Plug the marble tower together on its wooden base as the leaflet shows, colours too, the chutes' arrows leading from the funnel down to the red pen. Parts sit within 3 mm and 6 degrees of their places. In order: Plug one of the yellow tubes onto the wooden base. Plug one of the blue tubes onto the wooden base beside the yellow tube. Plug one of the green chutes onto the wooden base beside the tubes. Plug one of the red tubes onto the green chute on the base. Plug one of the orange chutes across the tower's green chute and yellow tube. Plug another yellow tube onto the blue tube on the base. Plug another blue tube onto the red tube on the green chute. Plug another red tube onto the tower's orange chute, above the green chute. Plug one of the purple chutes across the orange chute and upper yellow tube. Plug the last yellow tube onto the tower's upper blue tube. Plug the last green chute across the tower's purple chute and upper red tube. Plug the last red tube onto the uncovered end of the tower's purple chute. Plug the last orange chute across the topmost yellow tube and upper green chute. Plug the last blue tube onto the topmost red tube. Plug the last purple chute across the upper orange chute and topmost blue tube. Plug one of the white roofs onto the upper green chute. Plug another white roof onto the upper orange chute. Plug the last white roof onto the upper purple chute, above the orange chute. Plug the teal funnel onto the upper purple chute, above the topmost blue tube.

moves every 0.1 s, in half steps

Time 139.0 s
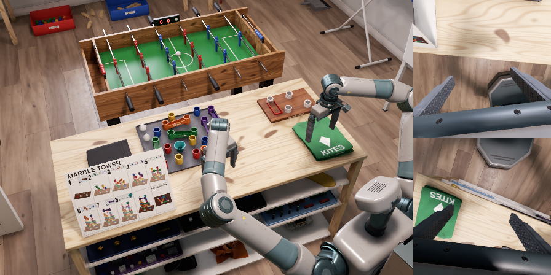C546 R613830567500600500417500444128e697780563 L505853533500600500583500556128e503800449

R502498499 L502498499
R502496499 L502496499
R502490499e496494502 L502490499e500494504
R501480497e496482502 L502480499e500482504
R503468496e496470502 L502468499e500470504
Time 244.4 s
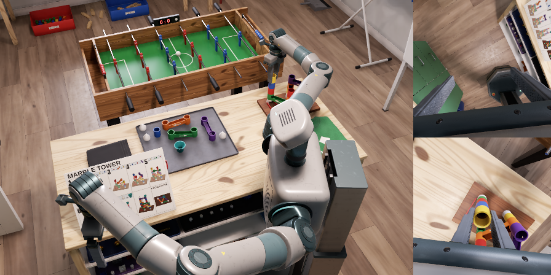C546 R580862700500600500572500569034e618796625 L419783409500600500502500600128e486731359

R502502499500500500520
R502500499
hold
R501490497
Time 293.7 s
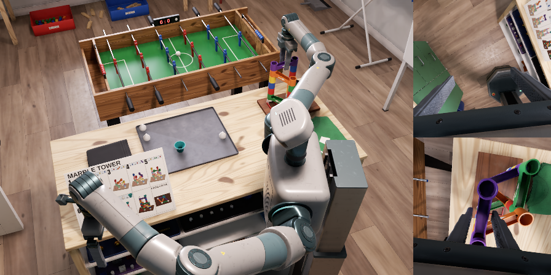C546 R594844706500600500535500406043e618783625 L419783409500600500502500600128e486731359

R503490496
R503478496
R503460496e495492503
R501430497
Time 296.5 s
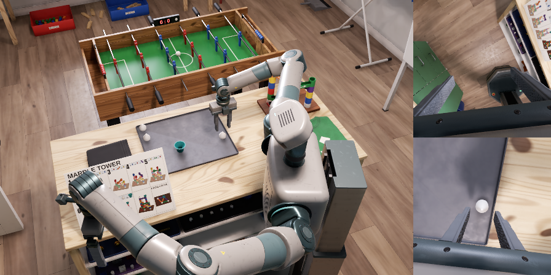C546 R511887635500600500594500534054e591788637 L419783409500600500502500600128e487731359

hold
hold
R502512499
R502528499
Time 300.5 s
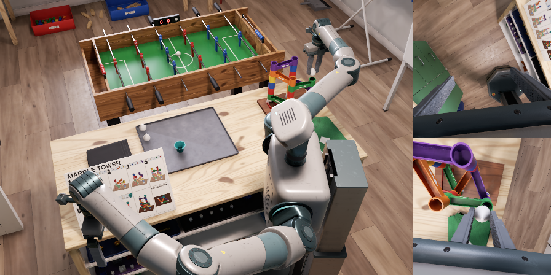C546 R629843691499600499594501535034e640777606 L419783409500600500502500600128e486731359

R522530509
hold
hold
R502500499
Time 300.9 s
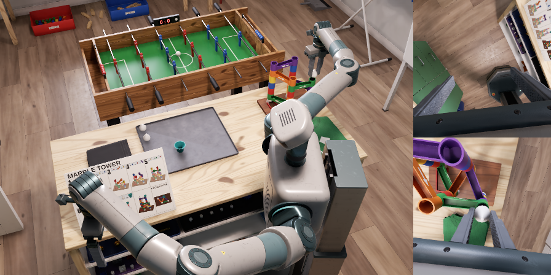C546 R631846691500600500594500535034e640779607 L419783409500600500502500600128e486731359

R502500499
R502502499
R501514497
R501528497501500502500
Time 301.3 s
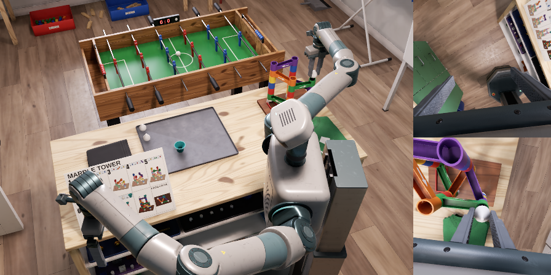C546 R631847692500600500594500535034e639779607 L419783409500600500502500600128e486731359

R503534496
R504532498
R502524499
R502518499
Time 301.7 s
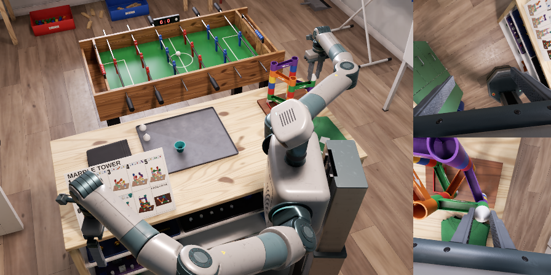C546 R631853691500600500594500535034e640783607 L419783409500600500502500600128e486731359

hold
R501508497
hold
hold
R502506499500500500520
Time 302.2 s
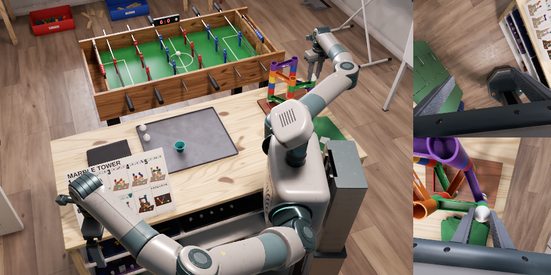C546 R631853691500600501594500535034e640783607 L419783409500600500502500600128e486731359

hold
R502504499
R502492499
R503478496
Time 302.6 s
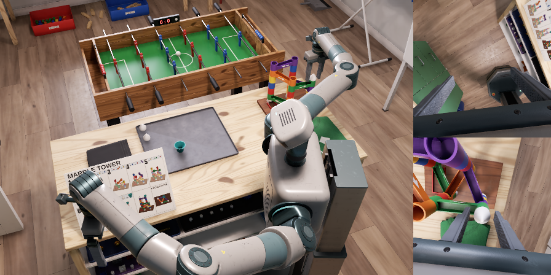C546 R631854692500600500594500535054e640783607 L419783409500600500502500600128e486731359

R503462496
R501434497
R494414496500498500500e496460500
R467414487500494500500
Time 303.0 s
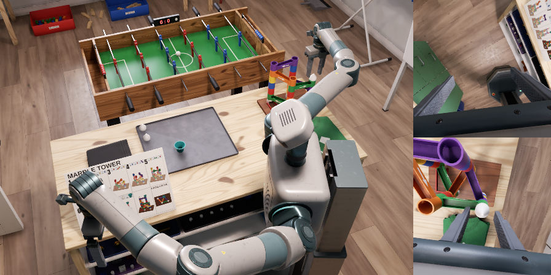C546 R631844691500600501594500535054e640778606 L419783409500600500502500600128e486731359

R435432476500488500500
R391460464498482501500
R363484456498478501500
R343502452498474501500e487498511
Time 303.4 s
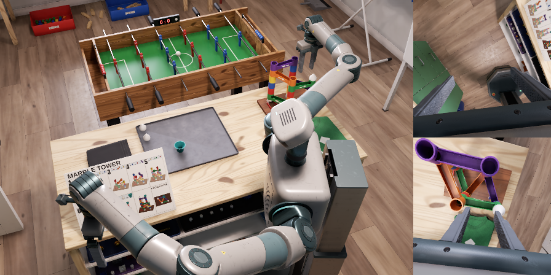C546 R615836687500600500590500543054e640772606 L419783409500600500502500600128e486731359

R340514449498474501500e480504519
R337520448498472501500e470514530
R339524447499474503500
R339530447499472503500
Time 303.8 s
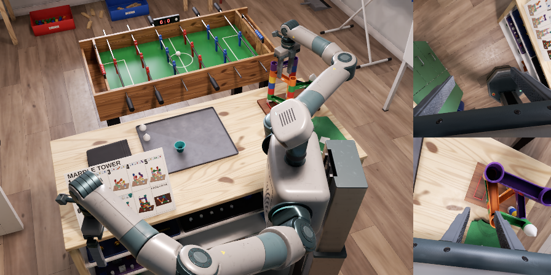C546 R586839680501600500582499557054e635773610 L419783409500600500502500600128e486731359

R339534447499474503500e445510547
R339536447499472503500e431518556
R340536449499474503500e423520557
R340538449501472502500e412522561
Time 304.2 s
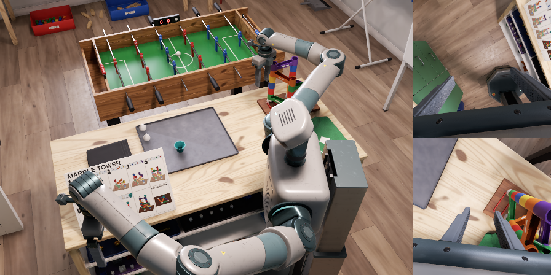C546 R558845672500600500572500570054e625775619 L419783409500600500502500600128e486731359

R342538450500474500500e405520560
R341538448501472502500e395518558
R341536448499474503500e387520555
R341538448499472503500e376522551
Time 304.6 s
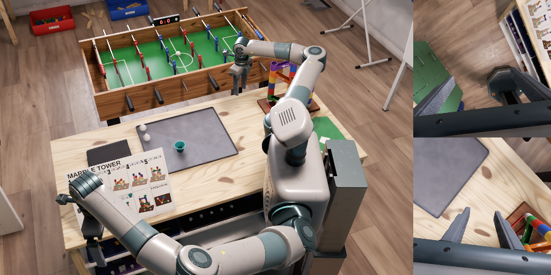C546 R530852665500600500560500580054e608779630 L419784409500600500502500600128e486731359

R342536450501474502500e367522547
R342538450501474502500e362524541
R341536448501474502500e354528533
R341536448501472502500
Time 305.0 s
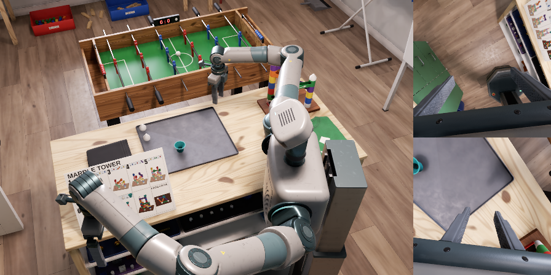C546 R502859657500600500546500589054e585783638 L419783409500600500502500600128e486731359

R341538448500472500500
R342538450501472502500
R342536450501474502500
R342536450501474502500
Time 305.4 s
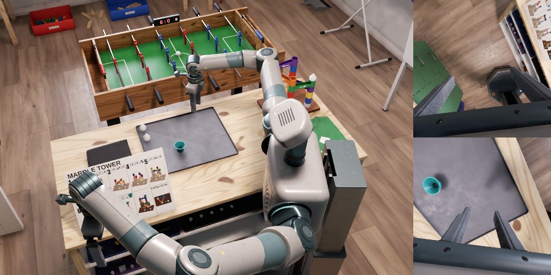C546 R474866650500600500531500595054e558788641 L419783409500600500502500600128e486731359

R341536448501474502500
R341538448501472502500e337534462
R342538450501472502500
R342536450501472502500
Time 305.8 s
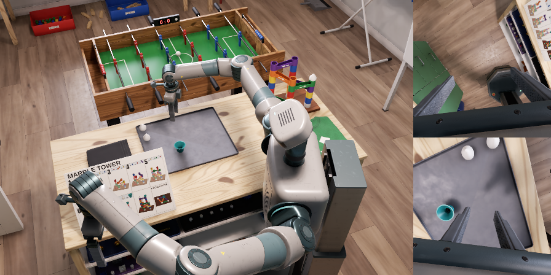C546 R446873642501600499515501599054e530794636 L419783409500600500502500600128e487731358

R345536451502474504500
R353542454504476503500
R368548457504478503500
R405548469503484501500
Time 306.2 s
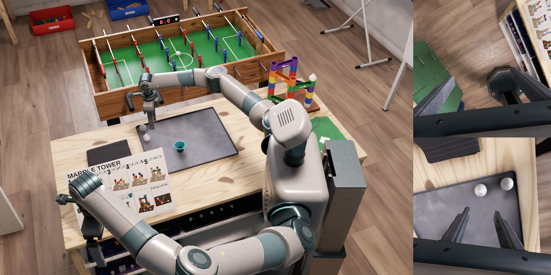C546 R420881635501600499500501600054e503800623 L419783409500600500502500600128e487731358

R443542483501490502500
R478526495
hold
hold
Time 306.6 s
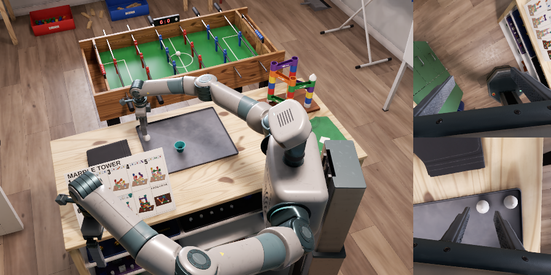C546 R412887633500600499496501600054e495804616 L419783409500600500502500600128e487731358

hold
R502498499
R501500497
R502512499
